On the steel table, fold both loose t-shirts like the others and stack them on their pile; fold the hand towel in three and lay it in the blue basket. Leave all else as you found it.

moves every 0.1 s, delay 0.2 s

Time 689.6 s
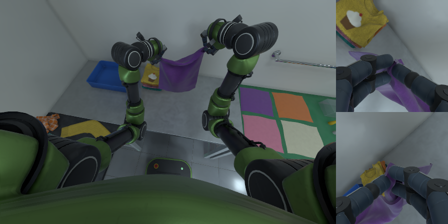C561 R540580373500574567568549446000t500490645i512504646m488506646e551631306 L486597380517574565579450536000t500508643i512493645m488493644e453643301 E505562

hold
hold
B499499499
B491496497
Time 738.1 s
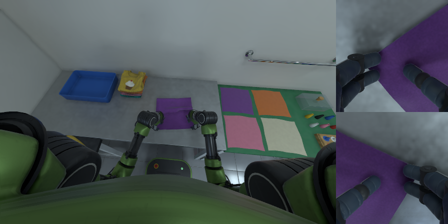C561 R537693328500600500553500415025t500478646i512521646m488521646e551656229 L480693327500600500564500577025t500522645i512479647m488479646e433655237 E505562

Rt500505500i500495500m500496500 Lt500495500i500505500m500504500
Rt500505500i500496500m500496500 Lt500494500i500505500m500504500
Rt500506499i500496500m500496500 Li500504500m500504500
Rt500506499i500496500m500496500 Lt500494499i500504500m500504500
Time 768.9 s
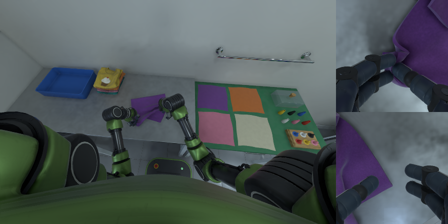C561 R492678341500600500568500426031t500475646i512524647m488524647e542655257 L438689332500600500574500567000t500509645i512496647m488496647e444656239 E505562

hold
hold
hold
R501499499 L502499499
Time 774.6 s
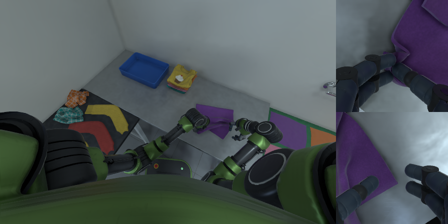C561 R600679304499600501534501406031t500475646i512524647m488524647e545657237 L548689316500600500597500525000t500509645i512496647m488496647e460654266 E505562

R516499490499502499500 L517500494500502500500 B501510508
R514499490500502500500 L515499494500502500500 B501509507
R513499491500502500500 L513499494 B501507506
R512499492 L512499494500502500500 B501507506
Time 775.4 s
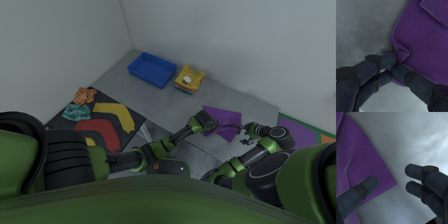C561 R610679298499600500530500405031t500475646i512524647m488524647e547657240 L558689312499600500598501521000t500509645i512496647m488496647e467652268 E505562

R505499496500501499500 L505499497 B500503503
R504500496 L504499497
L502500498 B500501501
R501499498
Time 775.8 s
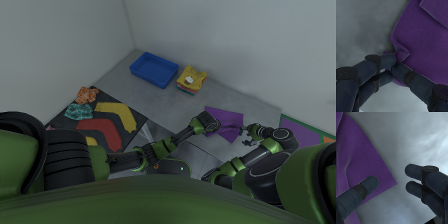C561 R612679297500600500529500404031t500475646i512524647m488524647e548657240 L560689312500600500598500520000t500509645i512496647m488496647e468651268 E505562

L500499499
hold
hold
hold
R498499499500501500500t500499500i500501500m500501500
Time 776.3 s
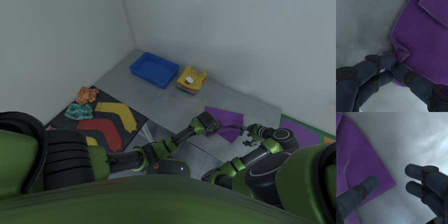C561 R612679297500600500529500404031t500475646i512524647m488524647e548657240 L561689311500600500598500520000t500509645i512496647m488496647e468651268 E505562

R498500500500502500500
R496501501500505500500t500499500
R494501501500507500500
R492502502500511500500
R491503503500513500500
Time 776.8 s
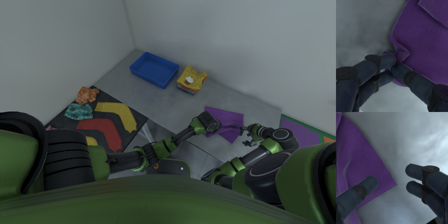C561 R612679297500600500526500404033t500474646i512524647m488525647e548657240 L561689311500600500598500520000t500509645i512496647m488496647e468651268 E505562

R490504504500516500500
R489506504500519499500
R489507504501521499500
R489508504501522499500
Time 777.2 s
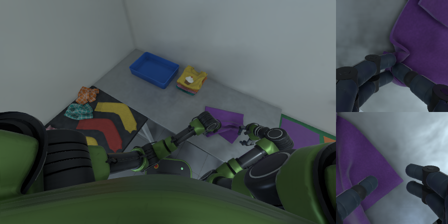C561 R609680298500600500509500400033t500474646i512525647m488525647e543657237 L561689311500600500598500520000t500509645i512496647m488496647e468651268 E505562

R490508503501522500500
R491509503500522500500
R493509502500522500500
R494510502500521500500
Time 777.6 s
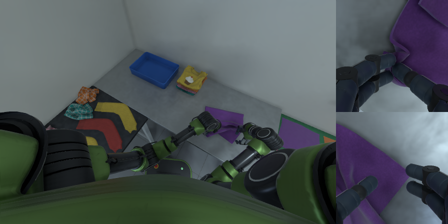C561 R606683300500600500483500401033t500474646i512525647m488525647e538656232 L561689311500600500598500520000t500509645i512496647m488496647e469651268 E505562

R496510501500520499500
R496510500500518499500
R498510500500514499500
R499511499501510500500
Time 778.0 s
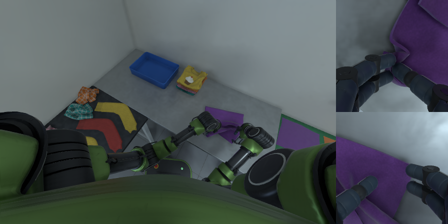C561 R604687301500600500459499409033t500474646i512525647m488525647e536655228 L561689311500600500598500520000t500509645i512496647m488496647e469651268 E505562

R499511499501507500500
R499511499500505500500
R499509499
R499507500500503500500
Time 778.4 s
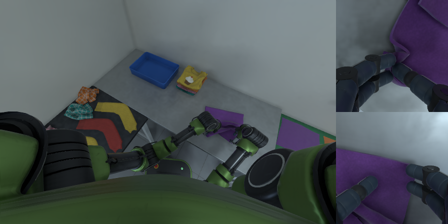C561 R604691301500600500448500414033t500474646i512525647m488525647e535655226 L561689311500600500598500520000t500509645i512496647m488496647e469651268 E505562

hold
R499503499
Ri500501500
Rt500499500m500501500
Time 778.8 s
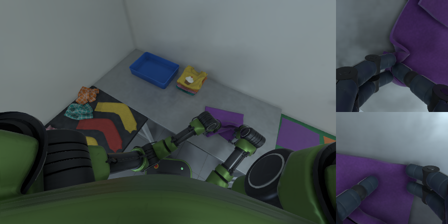C561 R604693301500600500446500416033t500474645i512524646m488525646e535655226 L561689312500600500598500520000t500509645i512496647m488496647e469651268 E505562

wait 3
R499502499t500504500i500496500m500496500
hold
Rt500504500
Rt500504501i500496501m500496501
Rt500504501
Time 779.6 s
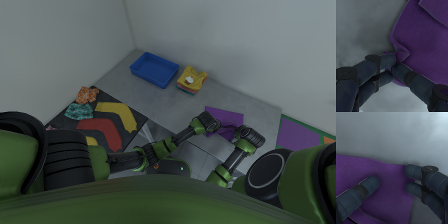C561 R604693301500600500446500416027t500477645i512521646m488522646e535655226 L561689312500600500598500520000t500509645i512496647m488496647e469651268 E505562

Rt500504500i500496500m500496500
Rt500505500i500495500m500495500
Rt500505500i500495500m500495500
Rt500505500i500496500m500496500
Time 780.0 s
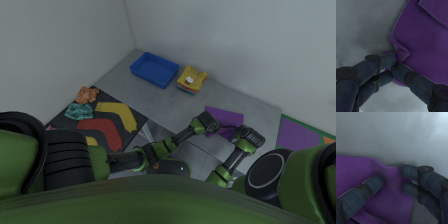C561 R604693301500600500446500416020t500481646i512518647m488518646e535655226 L561689312500600500598500520000t500509645i512496647m488496647e469651268 E505562

Rt500505500i500496500m500496500
Rt500505500i500496500m500496500
Rt500504500i500496500m500496500
Rt500505500i500496500m500496500
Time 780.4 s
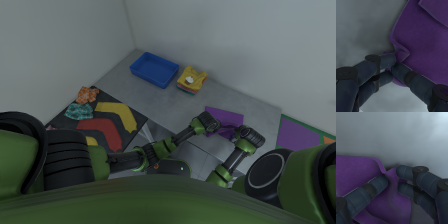C561 R604693301500600500446500416007t500488645i512512646m488512646e535655226 L561689312500600500598500520000t500509645i512496647m488496647e469651268 E505562

Rt500501500i500496500m500496500
Ri500495500m500495500
Ri500495500m500495500
Ri500494500m500495500
Rt500501500i500494500m500499500
Rt500503499i500498499m500498499
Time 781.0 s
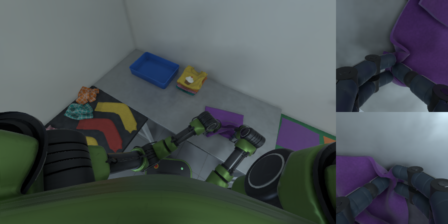C561 R604693301500600500445500416003t500488646i512508647m488508647e535655226 L561689312500600500598500520000t500509645i512496647m488496647e469651269 E505562

Rt500510496i500494497m500493497
Rt500516493i500489494m500489495
Rt500519491i500486493m500486494
hold
Ri500487494
hold
hold
R499503500
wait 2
R500502500
hold
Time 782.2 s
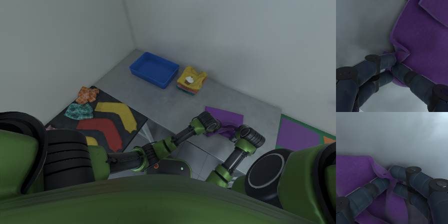C561 R604693301500600500445500416001t500489646i512506647m488507646e535655226 L561689312500600500598500520000t500509645i512496647m488496647e469651269 E505562

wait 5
R500502499
R501501498500499500500
R503500497500497500500
R505498496500495499500 L499499500
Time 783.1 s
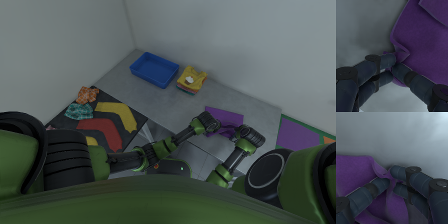C561 R604693301500600500445500416001t500489646i512506647m488507646e535655227 L561689312500600500598500520000t500509645i512496647m488496647e469651269 E505562

R507495495500493500500 L499498500
R509492494500491500500 L499497501
R511489494500489500500 L500496502
R511487494500487500500 L500495503
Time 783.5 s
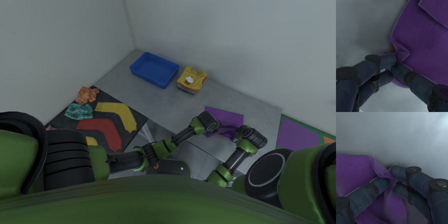C561 R606692300500600500451500413001t500489646i512506647m488507646e535655228 L561689312500600500598500520000t500509645i512496647m488496647e469651268 E505562

R511484495500485500500 L500494505
R510482496500484500500 L500492506500499500500
R509481501500485500500 L501489509
R509480506500486500500 L502486511500498500500
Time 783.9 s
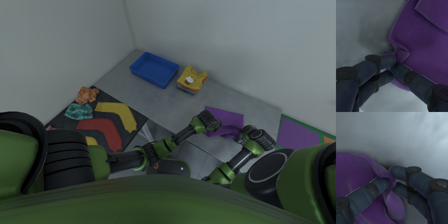C561 R610688298500600500465500406001t500489646i512506647m488506646e538656233 L561688313500600500598500520000t500509645i512496647m488496647e470651269 E505562

R511479513500486500500 L503483514500498500500
R512478517500486500500 L503481516500498500500
R512478520500488500500 L504480517500498500500
R510478521500491500500 L504480517500497500500
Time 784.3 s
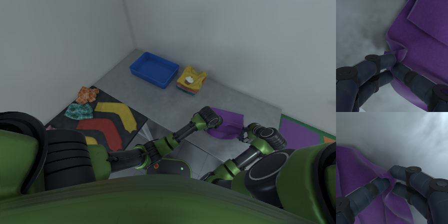C561 R614681301500600500481500402000t500489646i512506647m488506646e546657239 L562683317500600500597500522000t500509645i512496647m488496647e473649272 E505562

R508477522500494500500 L504481518500497500500
R507475523500496500500 L504481518500497500500
R506475524500497500500 L505482518500497500500
R506475525500498500500 L505483517500497500500
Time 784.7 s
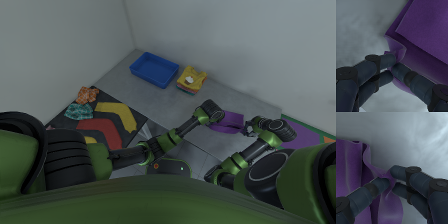C561 R617674308500600500492500400000t500489646i512506647m488506646e555657246 L564676323500600500597500526000t500509645i512496647m488496647e477646276 E505562

R506475525500498500500 L505484516500497500500
R505476525 L505485515500497500500
R505478524 L505486513
R504480522 L504488511501498500500
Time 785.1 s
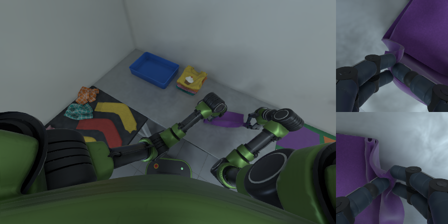C561 R620667316500600500494500400000t500489646i512506647m488506646e562656251 L566672329500600500596500529000t500509645i512496647m488496647e480644279 E505562

R504482519 L503490508501498500500
R503484517 L502491506
R502487513 L502492505
R501490510 L501494504500499500500
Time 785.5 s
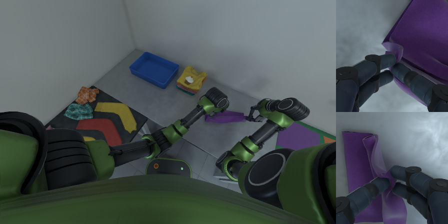C561 R622660324500600499495499400000t500489646i512506647m488506646e569653259 L568668333500600500595500531000t500509645i512496647m488496647e483641282 E505562

R501493507 L501496502
R500495505 L500498501
hold
hold
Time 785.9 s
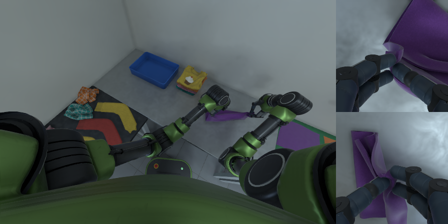C561 R623656328500600500495500400000t500489646i512506647m488506646e572652263 L569665335500600500595500532000t500509645i512496647m488495647e485640283 E505562

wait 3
R498499499 L498499499
L497499499
R497498499
R498498499
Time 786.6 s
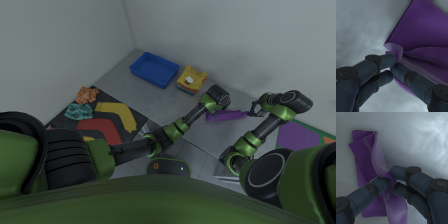C561 R623656329500600500495500400000t500489646i512506647m488506646e572651263 L569665335500600500595500532000t500509645i512496647m488495647e485640283 E505562

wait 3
R499499500
R497499501 L497499500 B500500499
R495499502 L495499501500499500500 B500499497
R492499503500499500500 L492499502 B501497495
R490499504500498500500 L489499502500498500500 B501496494
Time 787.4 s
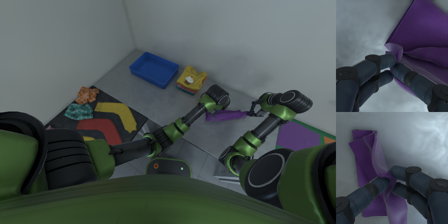C561 R622656329500600500495500400000t500489646i512506647m488506646e572652263 L568665335500600500595500532000t500509645i512496647m488495647e484640283 E505562

R487499507 L487499503 B501496492
R484499509500498500500 L484499504500498500500 B501495490
R480498510501497500500 L480499505500497500500 B501494488
R478499512501496500500 L478499506500497500500 B501493487
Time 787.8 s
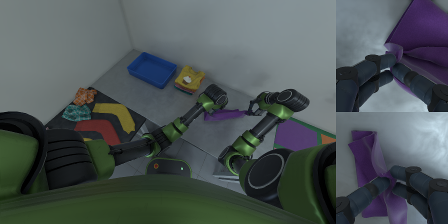C561 R619656331500600499496499400000t500489646i512506647m488506646e571652264 L564665336500600500594500534000t500509645i512496647m488495647e482641283 E505562

R476499513500496500500 L475500506500496500500 B502492485
R473499514500496500500 L473499506500496500500 B502491483
R471499515500496500500 L470500507500495500500 B502490482
R468499515500495500500 L468500507500495500500 B502490481
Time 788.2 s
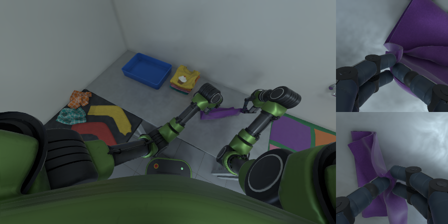C561 R612656336500600500501500400000t500489646i512506647m488506646e569652265 L557665339500600500593500538000t500509645i512496647m488495647e479644283 E505562

R465499516501495500500 L466499507500495500500 B502490480
R463499517501495500500 L464499507500495500500 B502489479
R461499517500495500500 L462499506500495500500 B502488478
R461499517500494500500 L461499506500495501500 B502488477
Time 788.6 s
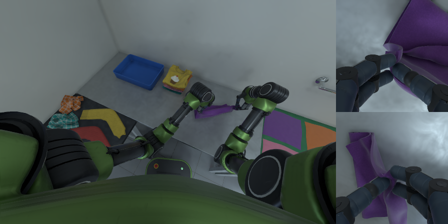C561 R601656342500600500506500400000t500489646i512506647m488506646e566652266 L547665342500600500590500543000t500509645i512496647m488495647e472647282 E505562

R459499516500494500500 L460500505500494501500 B502488476
R458499516500494500500 L459499505500494501500 B503487476
R456499515500494500500 L458500504500494500500 B503487476
R456499515500494501500 L458499504500494500500 B502487476
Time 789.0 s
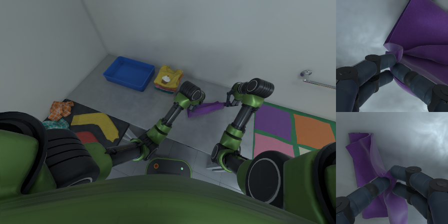C561 R588656348500600500513500401000t500489646i512506647m488506646e563652268 L534665344500600500587500549000t500509645i512496647m488495647e466650280 E505562

R456499514501494500500 L458500503500494500500 B502488475
R456498513501494500500 L458499502500494500500 B502488475
R456499512501494500500 L458499501500494501500 B503487476
R457499512500494501500 L458499501500494501500 B503487477
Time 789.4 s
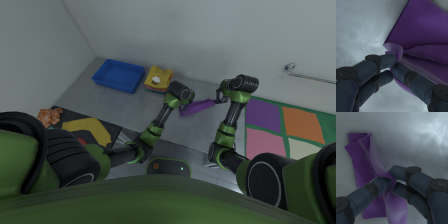C561 R574656354500600500520500402000t500489646i512506647m488506646e559652270 L519665346500600500583500555000t500509645i512496647m488495647e459652277 E505562

R458500511500494501500 L460499501500494501500 B502488477
R460499510500494500500 L462500499500495500500 B502489478
R460498508500494500500 L463499498500495500500 B502489479
R461498507500495500500 L464499497500495500500 B502489480
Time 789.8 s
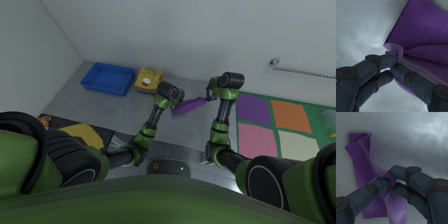C561 R559656358500600500527500404000t500489646i512506647m488506646e555651273 L506665347500600500579500561000t500509645i512496647m488495647e453654273 E505562

R464499506500495500500 L466500498500495501500 B502490481
R467500505501496500500 L469500498500495501500 B502491482
R469500505501496501500 L471500498500496500500 B502492484
R471499504500496501500 L473500497500496500500 B501492485
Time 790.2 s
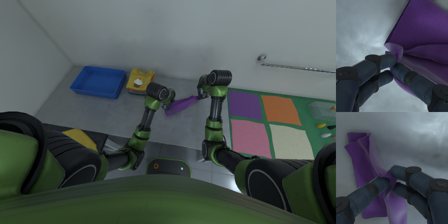C561 R547656362501600500533499405000t500489646i512506647m488506646e551650275 L494665347500600500575500566000t500509645i512496647m488495647e449655269 E505562

R473499503500496500500 L476499496500497500500 B501493487
R477499502500497500500 L479499496500497501500 B501494488
R480499501 L483499497500497501500 B501495490
R484499502500498500500 L485499498 B501495492
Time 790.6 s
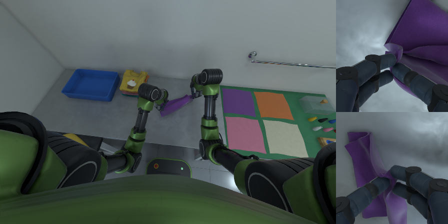C561 R537656363500600500537500407000t500489646i512506647m488506646e548650277 L485665346500600500572500569000t500509645i512496647m488495647e446656266 E505562

R487499501500498500500 L488500498500498500500 B501496494
R491499500 L491500498 B501498495
R494499499
R496499499 L497499498
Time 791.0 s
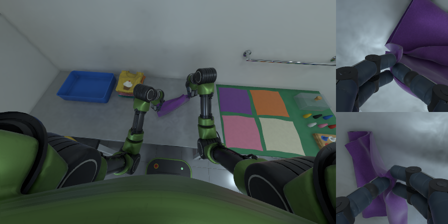C561 R532656364500600500539500408000t500489646i512506647m488506646e546649278 L480665346500600500571500571000t500509645i512496647m488495647e444656265 E505562

hold
hold
hold
hold
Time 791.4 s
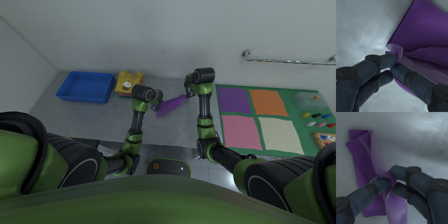C561 R531656364500600500539500408000t500489646i512506647m488506646e546649278 L479665346500600500570500571000t500509645i512496647m488495647e444656264 E505562

hold
hold
R500498499 L500498500
R501498499501500500500 L500496501501500500500
R502496499502500500500 L499492502502501500500
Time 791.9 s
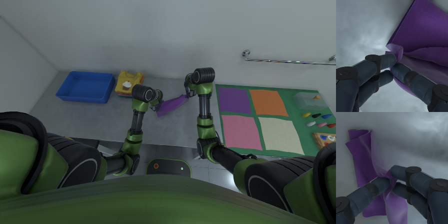C561 R531656364500600500539500408000t500489646i512506647m488506646e546649278 L479665346500600500570500571000t500509645i512496647m488495647e444656264 E505562

R503494499502499500500 L499488504
R504491499503499500500 L499483507503502500500
R505488499504498499500 L499479510504502500500
R506485500505498499500 L499474512506503500500
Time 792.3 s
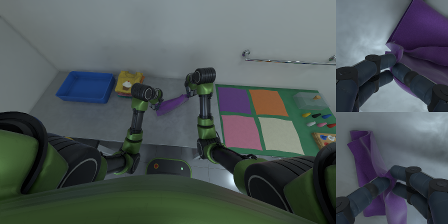C561 R531654365500600502540502408000t500489646i512506647m488506646e546649278 L479662347500600502571499570000t500509645i512496647m488496647e445656267 E505562

R506482500506498499500 L499470514506503500500
R507478501507498500500 L499464517507504500500
R507474502508498500500 L499460520508504500500
R506470503509498499500 L500457523508503499500
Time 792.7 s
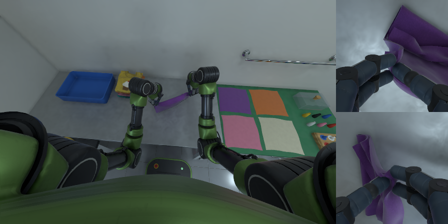C561 R534648365501600509542507410000t500489646i512506647m488506646e546649278 L479652352500600509574494567000t500509645i512496647m488496647e447655274 E505562

R505467504509498499500 L500456525509502499500
R503463506509499499500 L500455526509499499500
R502459508509499499500 L501454526509497498500
R502455511509500499500 L502453527509495498500
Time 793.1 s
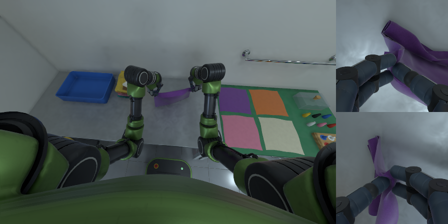C561 R535638367502598519544516412000t500489646i512506647m488506646e547648281 L479637361502598519575486564000t500509645i512496647m488496647e450651286 E505562

R501453513509500499500 L502453528509495498500
R501452515509500499500 L503453529509494498500
R501453517509500500500 L503455530509494498500
R501456518508500500500 L503458531509495497500
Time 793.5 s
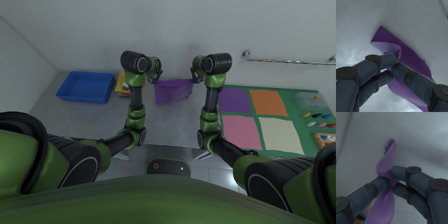C561 R536622372503596529544525414000t500489646i512506647m488506646e546643290 L480621371503596529571478567000t500509645i512496647m488496647e453644298 E505562

R502460520508500500500 L503461531508495498500
R502463522507500499500 L503464532507496498500
R502466524506500499500 L503466532506497498500
R502469526505500499500 L503469533505497498500
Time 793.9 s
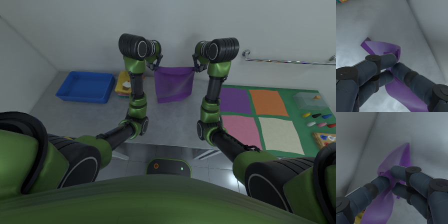C561 R537609378503593537544532416000t500489646i512506647m488506646e546638297 L481609381504593537566470569000t500509645i512496647m488496647e456639306 E505562

R502472527504500500500 L502471532505497498500
R503475527504500500500 L502475530504497499500
R503478526504500500500 L502478527504498499500
R503482523504500500500 L502482524504499499500
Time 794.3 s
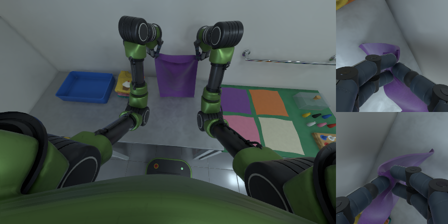C561 R538598388504591542545536418000t500488646i512506647m488506646e546629308 L482598394504591542563465569000t500509645i512496647m488496647e458629317 E505562

R502485520 L502485520504499499500
R502488516503500500500 L501489516503499499500
R501491513 L501491513
R501493509 L500494509
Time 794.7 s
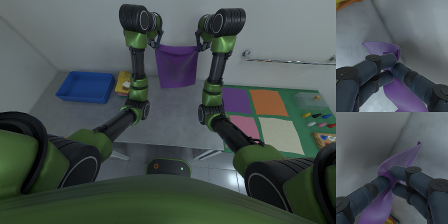C561 R539593396504589545545539419000t500488646i512506647m488506646e546623312 L483593402505589546561461569000t500509645i512497647m488496647e459624322 E505562

R500495506 L500495505501499500500
R500497502501500500500 L500497502
hold
hold
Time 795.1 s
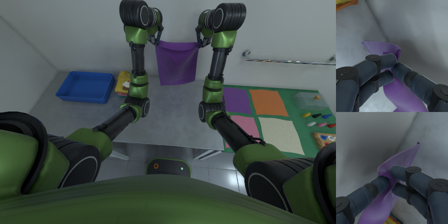C561 R539591399504589546545539420000t500488646i512506647m488506646e546622313 L483591405504589546561461569000t500509645i512497647m488496647e459622323 E505562

hold
hold
hold
R501500499 L501499498
